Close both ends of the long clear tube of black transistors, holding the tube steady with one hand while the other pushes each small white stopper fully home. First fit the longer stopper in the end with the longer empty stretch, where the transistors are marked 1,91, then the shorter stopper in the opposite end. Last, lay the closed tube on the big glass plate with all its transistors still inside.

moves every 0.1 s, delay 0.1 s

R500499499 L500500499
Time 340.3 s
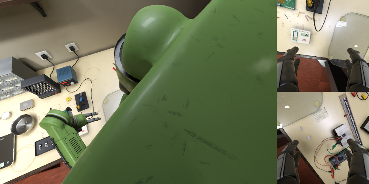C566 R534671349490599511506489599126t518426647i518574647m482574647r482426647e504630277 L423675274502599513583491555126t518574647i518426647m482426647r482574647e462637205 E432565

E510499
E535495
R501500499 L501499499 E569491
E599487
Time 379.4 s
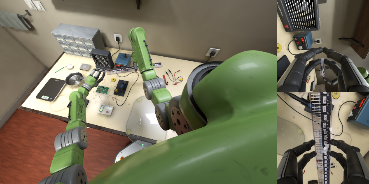C561 R497661389500600500482500598037t518473646i518526645m482527646r482473646e520622319 L432662381542503591504400501000t518505646i518492646m482488646r482510647e434628258 E468560

L503500498501500497500
hold
hold
Lt500498498i500503498
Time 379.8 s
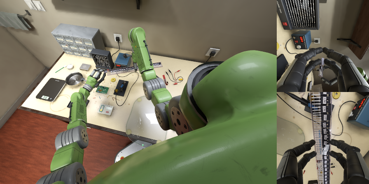C561 R497661389501600500482500598037t518473646i518526646m482526646r482473646e519622319 L432662381542500591501400500000t518505646i518492646m482489646r482510647e433629259 E468560

hold
L498500498t500498499
L496500498
L495498498499500503500
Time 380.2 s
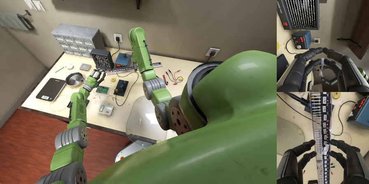C561 R497661389501600500482500598037t518473646i518526645m482526646r482473646e519622319 L432663381542500591501400500000t518506646i518492646m482489646r482510647e433629259 E468560

L494496498499500507500
L495494499498500511500
L496493500498500512500
L498492502498500511500t500497499i500504499
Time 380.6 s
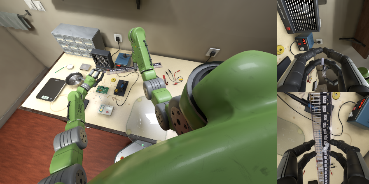C561 R497661389500600500482500598037t519473646i518526645m482526646r482473646e520622319 L430662381542507591512401502000t518505646i518492646m482488646r482510647e433628259 E468560

L499494503499500509500
L500495502499500506500
hold
hold
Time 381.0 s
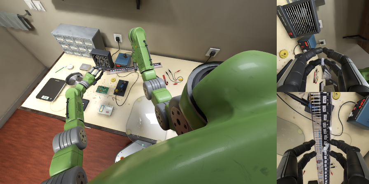C561 R497661389500600500482500598037t519473646i518526645m482526646r482473646e519622319 L429660382540513591523403504000t518505646i518492646m482488646r482510647e433626258 E468560

Lt500498499
hold
hold
L501499498
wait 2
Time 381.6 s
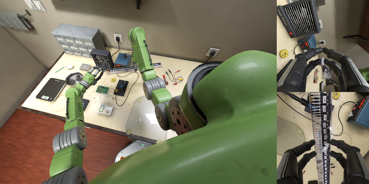C561 R497661389500600500482500598037t519473646i518526645m482526646r482473646e520622319 L429660382540514590523403505000t518505646i518492646m482488646r482510647e434626258 E468560

L500499498
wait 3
L501500497501500495500
L501501496502500489500i500503499
L501502496503500486500
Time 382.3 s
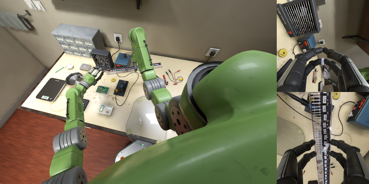C561 R497661389500600500482500598037t519473646i518526645m482526646r482473646e519622319 L430660382541511591518402504000t518505646i518492646m482488646r482510647e433627258 E468560

L501501496503500486500
L502502496503500487500
L502501496502500488500
L501500497501500492500
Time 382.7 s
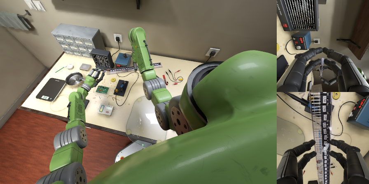C561 R497661389500600500482500598037t519473646i518526645m482526646r482473646e520622319 L430661381542498591497400500000t518505646i518492646m482488646r482510647e433629260 E468560

hold
L500499498
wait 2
L502499498i500504498
L504499498
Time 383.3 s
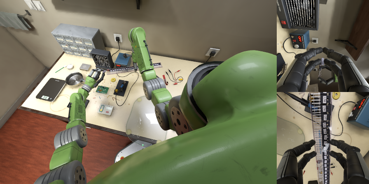C561 R497661389500600500482500598037t519473646i518526645m482526646r482473646e520622319 L430661380542497591494400499000t518505646i518492646m482488646r482510647e432629260 E468560

L504499498
L503499498
L502498498i500503499
L502498498
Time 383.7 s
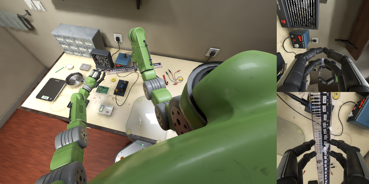C561 R497661389500600500482500598037t519473646i518526645m482526646r482473646e519622319 L432661380542497591494400499000t518505646i518493646m482488646r482510647e433629260 E468560

L501498499501500499500
L501498499501500498500
L501498499501500496500
L501500498501499494500
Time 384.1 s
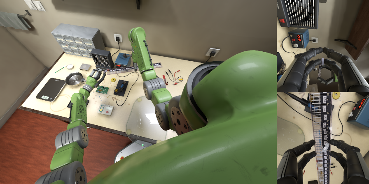C561 R497661389500600500482500598037t519473646i518526645m482526646r482473646e520622319 L432661381542496591493400499000t518505646i518492646m482489646r482509647e433629260 E468560

L500502498502499491500
L501503498502500489500
L501503499502500490500
L501503499501500492500i500504499
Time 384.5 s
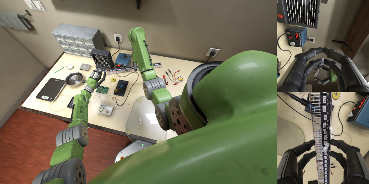C561 R497661389500600500482500598037t519473646i518526645m482526646r482473646e519622319 L432662381540489591481402496000t518505646i518492646m482489646r482509647e433629262 E468560

hold
hold
Li500504498
Lt500497499
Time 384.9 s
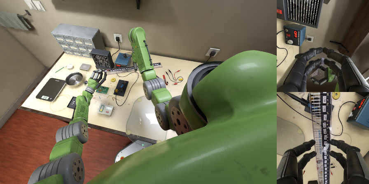C561 R497661389500600500482500598037t519473646i518526645m482526646r482473646e520622318 L433663381539485591474404496000t518505646i518493646m482488646r482509647e432629264 E468560

Lt500498499i500503498
hold
hold
L501500498501500497500
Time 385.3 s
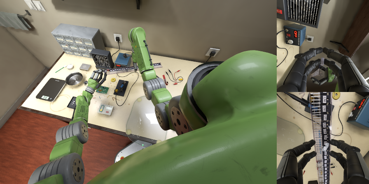C561 R497661389500600500482500598037t519473646i518526645m482526646r482473646e520622319 L433663381539485591474404496000t518505646i518492646m482489646r482508646e432629264 E468560

L502501498502500494500
L503501498502500494500
L503500498501500495500e499498508
L503499498500500496500t500497499i500504499
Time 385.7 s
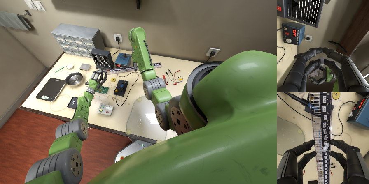C561 R497661389500600500482500598037t519473646i518526645m482526646r482473646e520622319 L433664381538481590468405494000t518505646i518492646m482489646r482508646e432627268 E468560

L502499498500500497500e500500504
L502498498e499498505
Le499499503
Lt500498499
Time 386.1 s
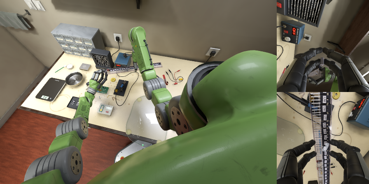C561 R497660389500600500482500598037t518473646i518526645m482526646r482473646e520622319 L434664381537479590464407494000t518505646i518492646m482490646r482508646e432627268 E468560

hold
hold
L500497498500500503500
L499497498499500505500
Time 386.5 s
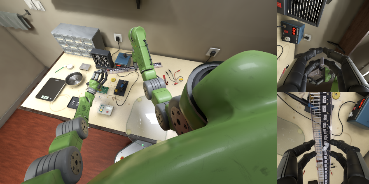C561 R497660389500600500482500598037t518473646i518526645m482526646r482473646e520622319 L434664381538479590464407494000t518505646i518492646m482490646r482508646e432627268 E468560

L499497497499500507500
L499497497499500509500
L499498497499500510500
L499498498498500510500
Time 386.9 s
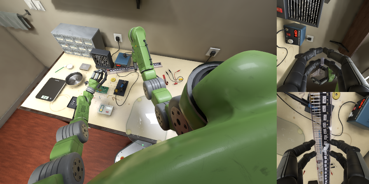C561 R497660389500600500482500598037t518473646i518526645m482526646r482473646e519622319 L434663381540485591475403495000t518505646i518493646m482490646r482508646e433629265 E468560

L500498498498500509500
L500498498499500507500i500503499
L500497498499500507500
L500496498499500507500
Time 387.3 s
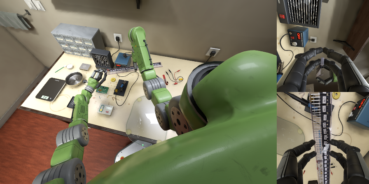C561 R497660389500600500482500598037t518473646i518526645m482526646r482473646e519622319 L433663381541492591486401498000t518505646i518492646m482490646r482508646e433629262 E468560

L501495499499500507500
L501496499499500507500
L501496498499500506500
L501496498499500505500
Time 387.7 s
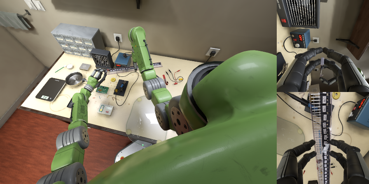C561 R497660389500600500482500598037t518473646i518526645m482526646r482473646e519622319 L434662381542498591497400500000t518505646i518492646m482490646r482508646e434629259 E468560

hold
hold
Lt500497499i500504498
hold
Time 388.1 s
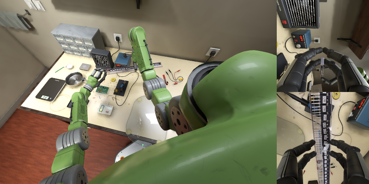C561 R497660389500600500482500598037t518473646i518526645m482526646r482473646e519622319 L434662381542500591500400500000t518505646i518492646m482490646r482508646e435629258 E468560

hold
L501499499t500498499
Li500503499
L502499499
L502499499
Lt500501499i500500499m500502499r500499499
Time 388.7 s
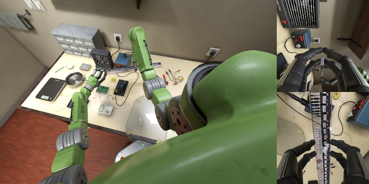C561 R497660389500600500482500598037t518473646i518526645m482526646r482473646e519622319 L435662381542500591500400500000t518505646i518492646m482490646r482508646e435629258 E468560

Lt500508500i500495500m500497500r500505500
Lt500511500i500491500m500494500r500508500
Lm500493501r500508501
Li500494501m500495501
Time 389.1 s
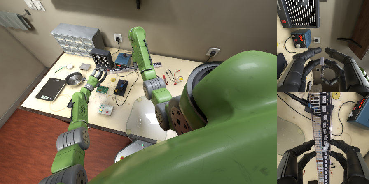C561 R497660389500600500482500598037t518473646i518526645m482526646r482473646e519622319 L435662381542500591500400500011t518514646i518487646m482486646r482513646e435629258 E468560

Lr500503500
L496499498r500501500
L492499497
L489499497
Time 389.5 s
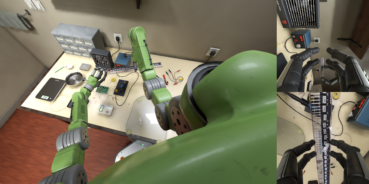C561 R497660389500600500482500598037t518473646i518526645m482526646r482473646e519622319 L434662381542500591500400500018t518517646i518483647m482483647r482517647e435629259 E468560

L489499496
L490498497
L493499497
hold
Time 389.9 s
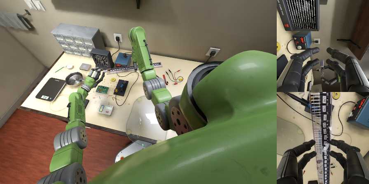C561 R497660389500600500482500598037t518473646i518526645m482526646r482473646e520622319 L430662380542500591500400500018t518517646i518483647m482483647r482517647e433629259 E468560

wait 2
Lt500496501i500505500m500506500r500495500
hold
Lt500496500i500506500r500495500
Lt500494500i500506500m500506500r500495500
